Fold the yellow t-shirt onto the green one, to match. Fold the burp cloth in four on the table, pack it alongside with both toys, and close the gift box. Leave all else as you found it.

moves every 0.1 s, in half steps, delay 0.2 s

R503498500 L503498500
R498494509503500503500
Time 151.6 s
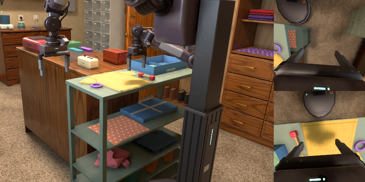C519 R504596620500600500429500430110e587575601 L412584533500600500429500429110e452477482

R487488521508500509500
R477480536514500515500
R469472550518500519500
R468464555520500520500
R471460554520500520500
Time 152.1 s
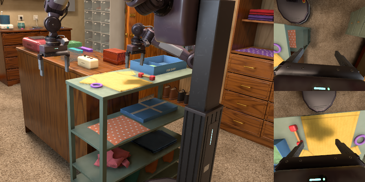C519 R500593625492599508429500430110e586575604 L412584533500600500429500429110e452477482

R481452555518500519500
R494442553514500515500
R503434551512500513500
R508432549512500513500
R509442542511500509500
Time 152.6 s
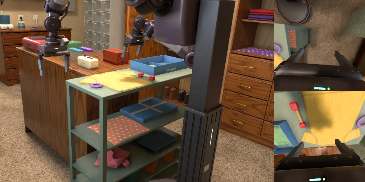C519 R494580641477594523429500430110e585574614 L412584533500600500429500429110e452477482

R508460531506500505500
R505476518505500504500e488500495
Re492500493
hold
hold
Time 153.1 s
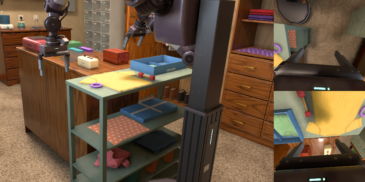C519 R496568649470591530429500429110e583573616 L412584533500600500429500429110e452477482

hold
hold
hold
R506498500
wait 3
R504500501
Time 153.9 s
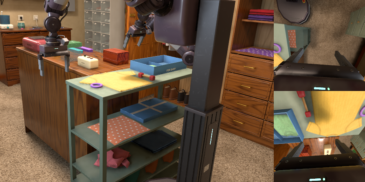C519 R496568649470591530429500429110e583573616 L412584533500600500429500429110e452477482

R505502507503498500500
R505504515506496500500
R506508524508494499500
R511510533514490496500
R514514542520488496500
R516516549522484496500
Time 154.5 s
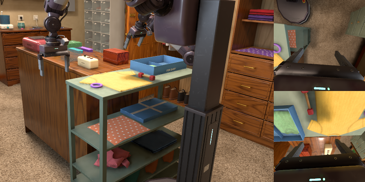C519 R497570653470589534432505427110e585573617 L412584533500600500429500429110e452477482

R519516557524480494500
R521516564526478491500
R523516568530474489500
R528514572533470486500
R532512573536468483500
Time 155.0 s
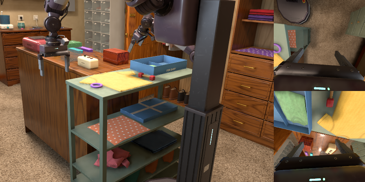C519 R501575669468582548447527420110e595571624 L412584533500600500429500429110e452477482

R533510574536464481500
R536506574535460478500
R537504570537458476500e565454541
R540502567535454472500e565446541
R542498561533452471500e561438543
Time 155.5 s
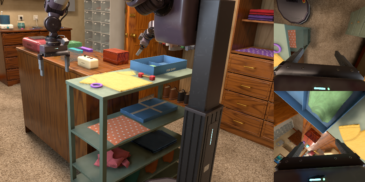C519 R509578689463569562484561423110e613563636 L412584533500600500429500429110e452477482

R544496557533450468500e560430541
R546496551532448464500e555424537
R547492544527446463500
R549490538526446461500
R552488529524446460500
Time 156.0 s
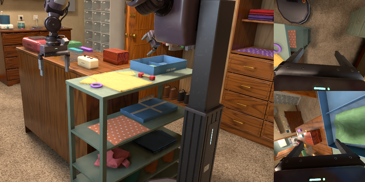C519 R521577705453563562539578451110e631544647 L412584533500600500429500429110e452477482

R553488522520446459500
R552486516516448458500
R553482512511450460500 L503498497
R556478506510450461500
R555476500507452461500
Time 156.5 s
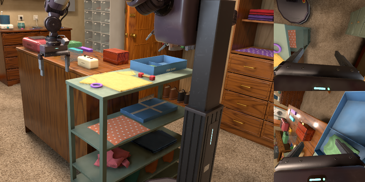C519 R534574712450571549581559498110e641519654 L412584533500600500429500429110e452477482

R553472493504456461500
R553468491502460464500e489418504
R550466488499462467500e483408501
R544466486498464469500e480416499
R540468484498468472500e476426497
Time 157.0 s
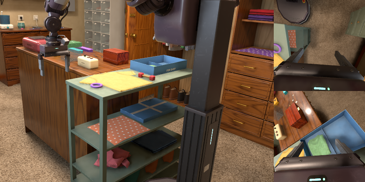C519 R548567712461586533589526538110e641493656 L412584533500600500429500429110e452477482

R536468483495472475500e474432496
R531470482494476476500e471440496
R526470483496478480500e471448496
R522474484496482483500
R519476487496486486500
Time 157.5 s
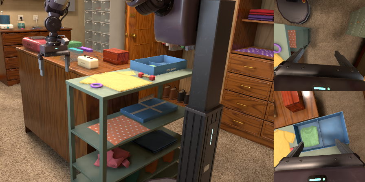C519 R557558708476595521579507561110e636473655 L412584533500600500429500429110e452477482

R515482489496488489500
R511484491498490490500
R508490494498494493500
hold
R504498498
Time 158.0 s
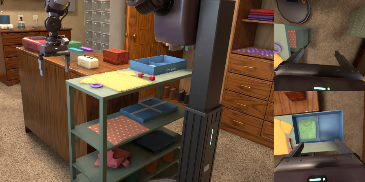C519 R560553705485598516571500570110e631465653 L412584533500600500429500429110e452477482

R504498498500500500500
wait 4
R501498496
hold
hold
hold
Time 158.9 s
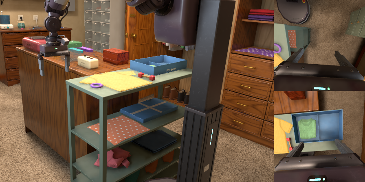C519 R561553704485598515571500571110e631464653 L412584533500600500429500429110e452477482

hold
L503498497
L502500494502502501500
L504502490503504500500
L503502487504506498500e505512488
L505504486504508498500e505516486
L505506486505510497500e506520481
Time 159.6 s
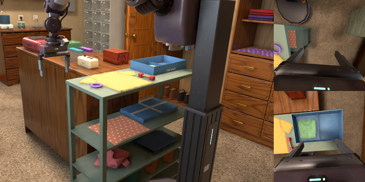C519 R560553704485598515571500571110e631464653 L412584532500600501428501431110e453478480

L506510487507512498500e507524480
L511514491508514497500e507528480
L515516495508516497500e507532480
L517520499510518495500e506538481
L522524506512522495500e506546481
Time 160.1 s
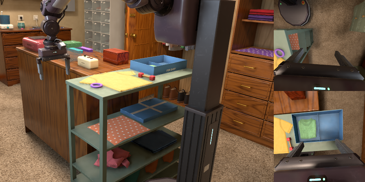C519 R560553704485598515571500571110e631464653 L413587529503600507421507439110e455483475

L527526515512528495500e503550484
L530528526514532496500e501556490
L532530536517534496500e498560496
L535528549518538497500
L539528558518542497500e489562512
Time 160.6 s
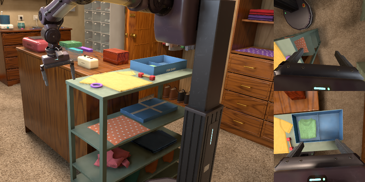C519 R560553704485598515571500571110e631464653 L419594532511598516410517460110e457495470

L542524568520546499500e487564521
L542516579521550500500e484562531
L545514582520554501500e479554540
L543508588522558506500e475544547
L543504591522562508500e473540556
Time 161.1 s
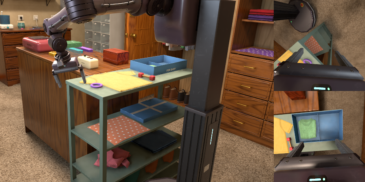C519 R560553704485598515571500571110e631464653 L429602550523593527403523505110e454511474

L544500589521564510500e470532564
L543498588521564510500e469524572
L540498585519566511500e470514577
L535498581518568516500e470506583
L531498574517570517500e473496585
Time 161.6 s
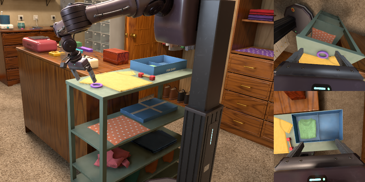C519 R560553704485598515571500571110e631464653 L441603575534590528422509562110e447520490

L524498566515570519500e476488588
L515498558514568520500e479478588
L505496552513566522500e483468583
L496494544509564523500e490466579
L487490536506560524500e494462577
